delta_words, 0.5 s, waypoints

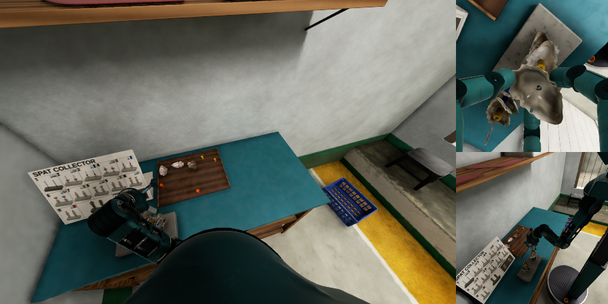R -320 601 197, -5 100 8, 41 9 -91, 41, tips 0 -28 152, 25 15 152, -25 14 152. Base. Camera 825, 0 77 64, 100 0 0

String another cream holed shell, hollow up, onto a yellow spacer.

R down 42 close 15t500502499i496497499m504499499 B500500500
